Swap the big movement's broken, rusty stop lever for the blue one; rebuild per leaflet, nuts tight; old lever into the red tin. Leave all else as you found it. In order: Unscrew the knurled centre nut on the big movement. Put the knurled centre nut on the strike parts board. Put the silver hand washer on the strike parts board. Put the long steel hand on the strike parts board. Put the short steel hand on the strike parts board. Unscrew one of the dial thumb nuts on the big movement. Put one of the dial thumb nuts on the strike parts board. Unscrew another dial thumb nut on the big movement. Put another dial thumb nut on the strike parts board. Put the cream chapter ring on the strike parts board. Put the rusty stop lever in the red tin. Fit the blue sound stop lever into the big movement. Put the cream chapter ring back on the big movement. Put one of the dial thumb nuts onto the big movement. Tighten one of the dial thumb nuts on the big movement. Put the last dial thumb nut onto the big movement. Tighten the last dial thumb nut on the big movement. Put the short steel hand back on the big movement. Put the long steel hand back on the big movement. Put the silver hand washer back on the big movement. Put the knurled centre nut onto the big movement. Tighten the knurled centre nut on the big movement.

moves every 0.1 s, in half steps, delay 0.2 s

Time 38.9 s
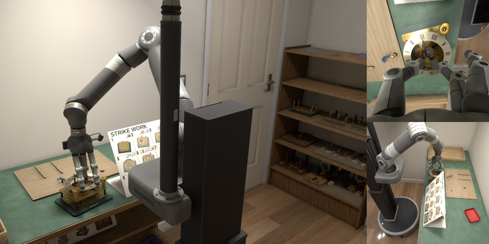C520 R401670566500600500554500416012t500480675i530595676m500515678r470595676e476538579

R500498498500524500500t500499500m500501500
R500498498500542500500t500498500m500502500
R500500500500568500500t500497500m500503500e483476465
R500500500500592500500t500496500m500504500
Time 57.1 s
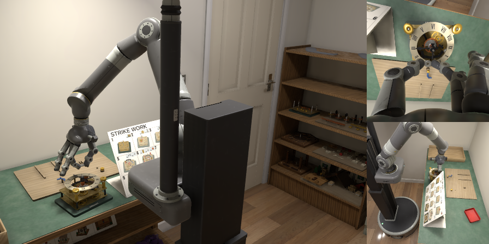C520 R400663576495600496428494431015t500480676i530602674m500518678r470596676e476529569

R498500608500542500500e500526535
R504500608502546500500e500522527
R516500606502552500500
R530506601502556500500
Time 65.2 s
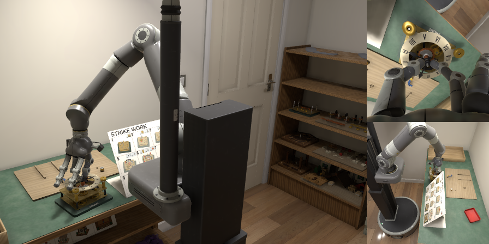C520 R401674566498600494467493406011t500481676i530621660m500515678r470620661e472534574

Ri500494504r500495504
Ri500495503r500496503
Ri500493504r500494504
R500498498i500492505r500497502
R500488498i500492505
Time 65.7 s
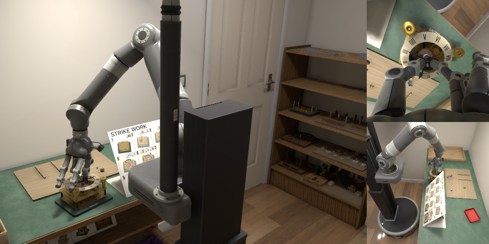C520 R401674566498600494467493406010t500481676i530609669m500515678r470611669e472534574

R500476498i500494503r500499501
R500466498e518486494
R498460501e520486492
R488464518500502500500i500496501r500501499e513492497
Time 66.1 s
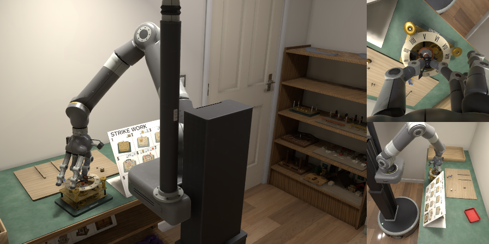C520 R401670566498600494468493406010t500481676i530600674m500515678r470607671e473533573

R473472535502504500500e503504505
R459486554501506502500i500496502r500501499e490518518
R447496568501508502500r500497502
R444500575501508502500
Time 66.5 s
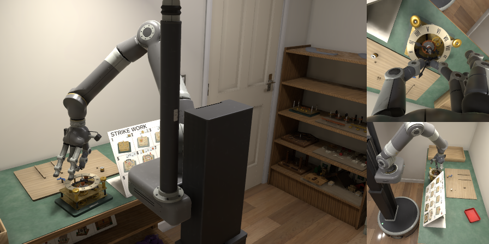C520 R397663571497600495466494406010t500481676i530596675m500515678r470607670e476531572

R441500577501508502500
R441500579503508503500
R439502576503508503500
R439506576503508503500r500501499
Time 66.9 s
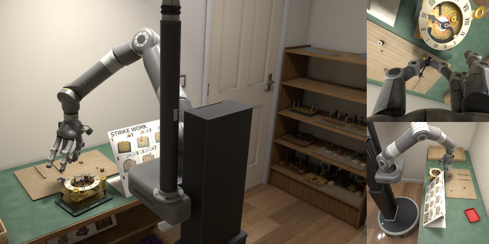C520 R384663588495600495460494409010t500481676i530595676m500515678r470604672e470539578

R439508576503508503500
R441518577503508503500r500500499
R444528573503508505500r500497501
R448544566503506505500r500496502
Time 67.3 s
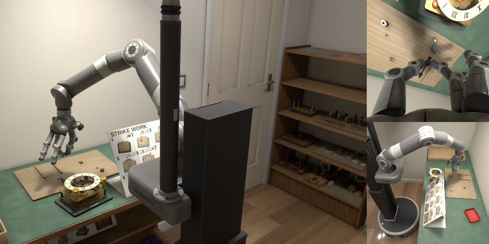C520 R370665606494600497454494411010t500481676i530595676m500515678r470605672e461550583

R456558558503506503500r500494503
R468570542503504503500
R478574526503502503500
R489566512r500496501e487548511
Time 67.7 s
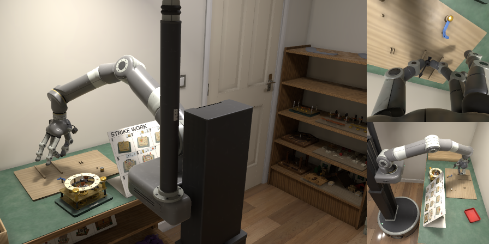C520 R360676619492600498450495413010t500481676i530595676m500515678r470599674e451566587

R497554503
R500530502
hold
hold
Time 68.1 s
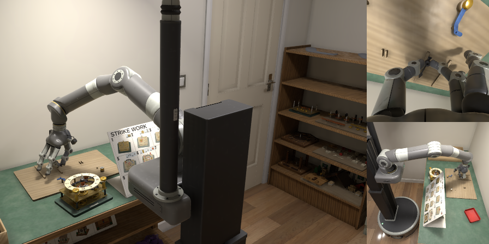C520 R358689622492600499450495414010t500481676i530595676m500515678r470594676e447578589

hold
R502514500501498502500
R504530501501498504500
R504532501501498502500
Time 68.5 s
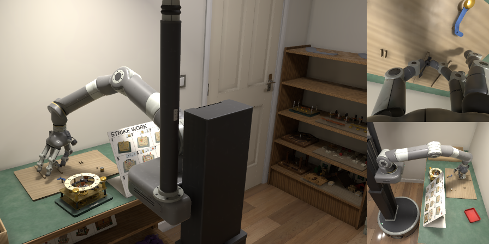C520 R358690622491600500450495414010t500481676i530595676m500515678r470594676e447578589

R502524500500498502500
R500512498
R500504500
R500500500
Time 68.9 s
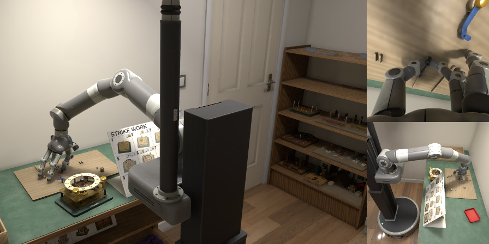C520 R358696622489599500451494413010t500481676i530595676m500515678r470594676e447581591

hold
Rt500506498m500493498
Rt500502499m500498499
Rt500499500m500501500
Rt500498500m500502500
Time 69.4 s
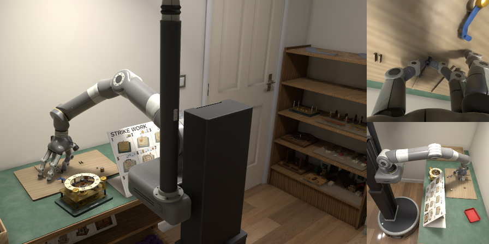C520 R358696622489599500451494413010t500481676i530595676m500515678r470594676e447581591

Rt500496500m500503500
Rt500495500m500504500
Rt500495500i500515492m500505500r500514493
Ri500517491r500520489
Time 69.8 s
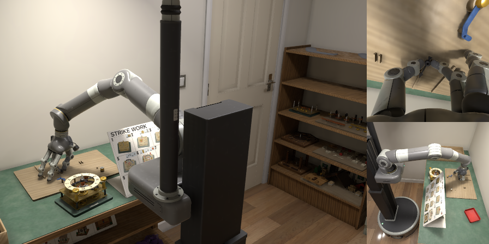C520 R358696622489599500451494413015t500479676i530595676m500518678r470594676e447581591

Ri500517490
Ri500515489r500514490
Ri500513490m500501500r500511492
Ri500510492r500509493
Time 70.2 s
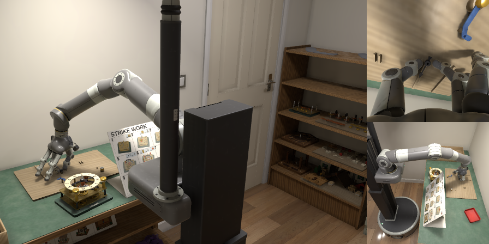C520 R358696622489599500451494413024t500475676i530611668m500522678r470611667e447581591

Rr500506495
hold
Ri500501499
R500496500t500497500m500503500
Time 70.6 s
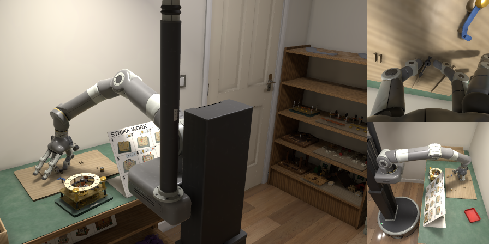C520 R358696622489599500451494413025t500475676i530624658m500523678r470623658e447581591

R500482500
R500466500m500502500
R502452500
R503446497500502500500
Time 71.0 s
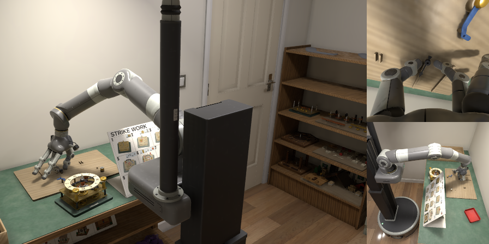C520 R358694622489599500451494413028t500473676i530624657m500525678r470624657e448580591

R506434491500508500500
R515426481499516498500
R527422465499532498500
R538428449499548498500e535414471
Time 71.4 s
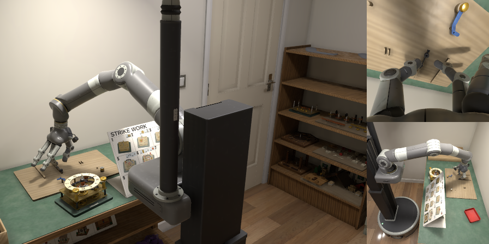C520 R359682621489599500449494414030t500472676i530625657m500525678r470624657e450571589

R550444434497560497500
R558460425495568497500
R562476420495572497500
R562486418494574499500
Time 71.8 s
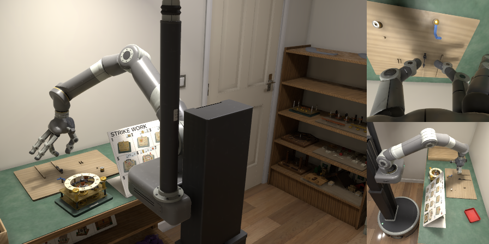C520 R367667611490599503423494436030t500472676i530625657m500525678r470624657e457552582

R564494418494576499500
R564498416494576499500
R563500416494576501500
R562500418494574501500
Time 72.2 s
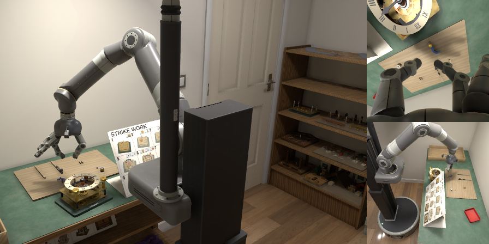C520 R383663590493600504400493496030t500472676i530625657m500525678r470624657e464533566

R561502424496570499500
R553508432496564501500
R538522449496546501500
R524530469498528500500
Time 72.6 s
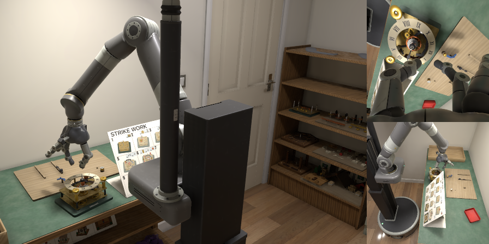C520 R395664575494600505411493544030t500472676i530625657m500525678r470624657e467525555

R511522486498514500500
R503508495
hold
hold
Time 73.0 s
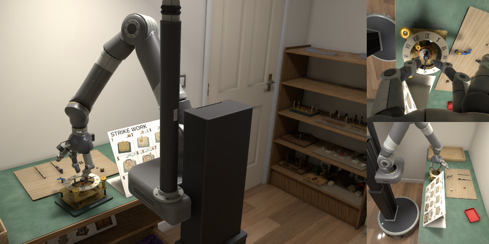C520 R401669567495600505425493566030t500472676i530625657m500525678r470624657e466523550

R500516502500508498500
R500534502500516498500
R498538500500512500500
R500530500
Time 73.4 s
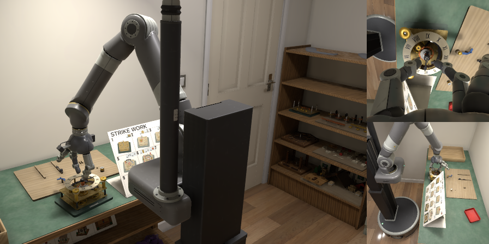C520 R401670567495600505427493568030t500472676i530625657m500525678r470624657e465524550

R502516500
hold
hold
hold
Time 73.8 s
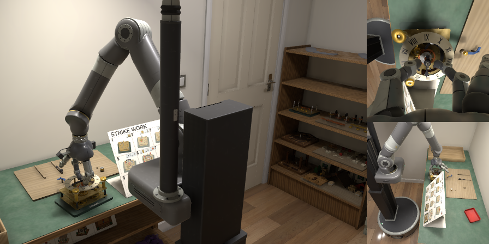C520 R401677567496600505430494572030t500472676i530625657m500525678r470624657e460527552

R500500500t500505500m500495500
hold
R500500500500502500500t500505500m500495500
Rt500505500m500495500
Rt500505500m500495500
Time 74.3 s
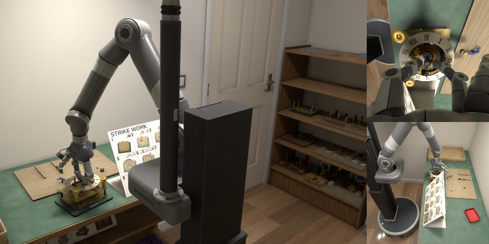C520 R401677567496600505430493572023t500476676i530625657m500522678r470624657e460527552

Rt500505500m500495500
Rt500501500m500499500
Rt500503499i500498501m500495498r500499502
Rt500506498i500494505m500490496r500494505
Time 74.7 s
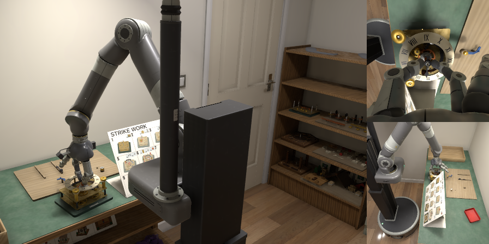C520 R401677567496600505431493572015t500480676i530625657m500518679r470624657e460527552

Rt500507497i500493506m500489495r500493506
Rt500508497i500492506m500489496r500489509
Ri500492506r500493505
Ri500492506r500495503
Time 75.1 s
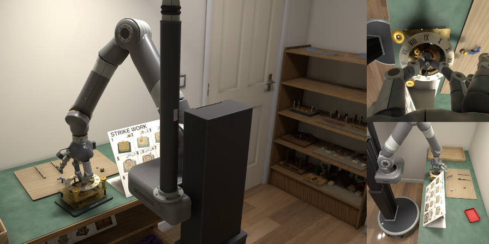C520 R401677567496600505431493572013t500480676i530617663m500516678r470614666e460527552

Ri500492505
Ri500492505r500501499
R500492500i500492505
R500476500i500492505
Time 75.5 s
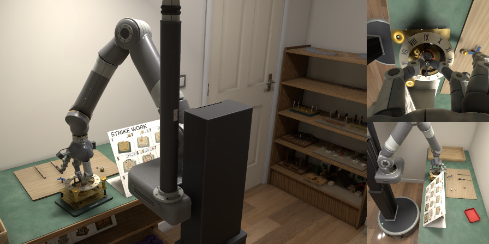C520 R401677567496600505431494572013t500480676i530608669m500517678r470604673e460527552

R500460500i500492504
R500448500
R485450511500488500500e528488502
R458464531500468500500i500497501r500505497
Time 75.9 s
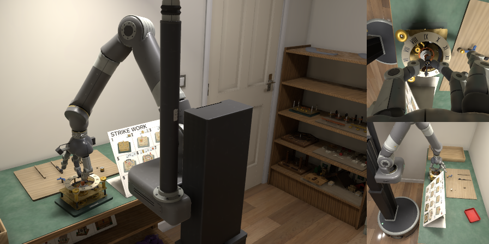C520 R401670567496600505431493572013t500480676i530599675m500517678r470603673e463524550

R435482551500452498500
R418494561500442498500
R411500564500436500500
R411500566500436500500
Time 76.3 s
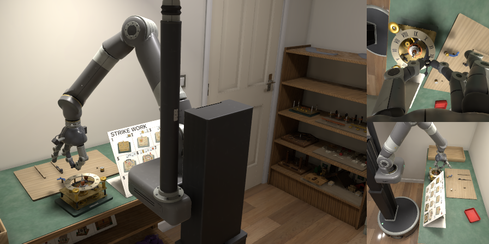C520 R390663574495600504414493550013t500480676i530595676m500517678r470607671e465525554

R411500566500436500500
R409504565501434502500
R411510566501436502500
R411516564501436502500
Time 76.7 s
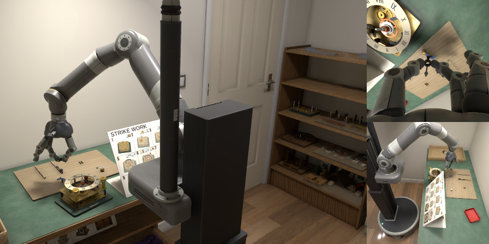C520 R370663589494600500400494503013t500480676i530595676m500517678r470608670e457539568

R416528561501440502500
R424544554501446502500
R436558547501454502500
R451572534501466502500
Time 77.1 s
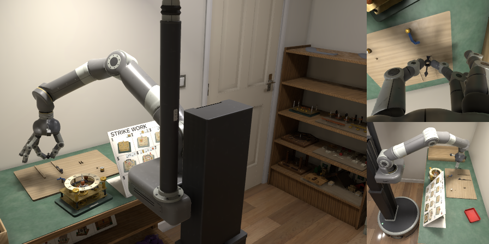C520 R351668603494600497410494457013t500480676i530595676m500517678r470608670e445559577

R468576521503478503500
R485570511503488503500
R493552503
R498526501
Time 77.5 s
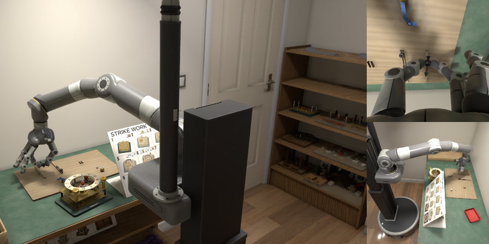C520 R342684609495600495422493437013t500480676i530595676m500517678r470608670e434582578

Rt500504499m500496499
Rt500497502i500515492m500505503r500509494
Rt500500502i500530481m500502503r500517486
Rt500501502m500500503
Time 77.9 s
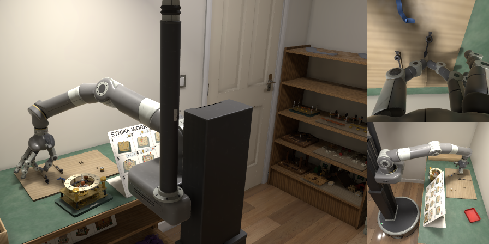C520 R342689609494600496423493437000t500486674i530598675m500508676r470609669e433587578

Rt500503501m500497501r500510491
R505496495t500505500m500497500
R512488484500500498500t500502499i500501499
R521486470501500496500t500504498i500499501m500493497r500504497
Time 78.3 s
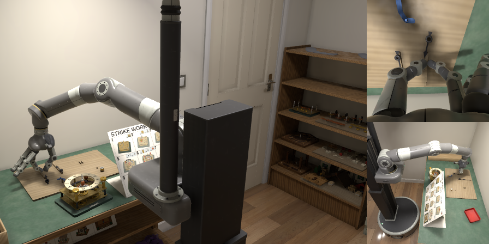C520 R342689609494600496423493437000t500487676i530624658m500509678r470619662e433586578

R528494459503500497500i500494505r500499501
R528500459503500497500t500503499i500493506m500494498
R524500467501500496500m500495498r500496503
R516500477501500496500i500495504
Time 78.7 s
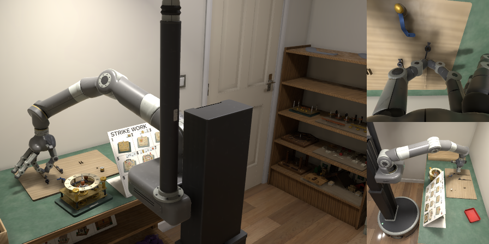C520 R347688602496600498423496437000t500488676i530621660m500508678r470620661e435578578

R507500489
Rm500496498r500497502
Rt500502499r500496503
Ri500499501r500496503
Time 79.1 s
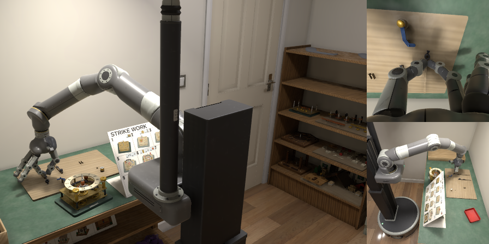C520 R350687598498600499423498437000t500488676i530616665m500508678r470617664e436573577

Rt500498501i500499500m500500501r500498501
Rt500483506i500502498m500520506r500503498
Rt500455510i500505496m500550508r500508494
Rt500429501i500512490m500565502r500511492
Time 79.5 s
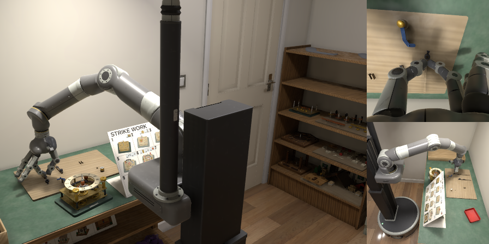C520 R350688598498600499423498437000t500487676i530614666m500509679r470612667e436573577

Rt500440496i500511491m500553497r500508493
Ri500508493m500537492
Rt500479493m500521494r500503498
Rt500490496i500502498r500504496
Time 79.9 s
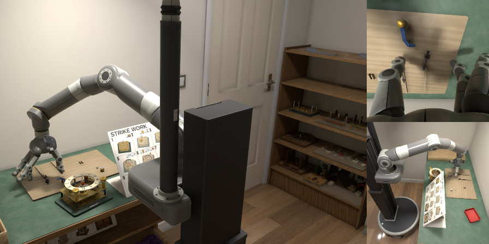C520 R350688598498600499423498437129t500422682i530622660m500575683r470622659e436573577

Rt500493497r500503497
R502504500t500505498m500493499r500501499
R502512500t500510499m500489500
R500514500t500510499m500490499
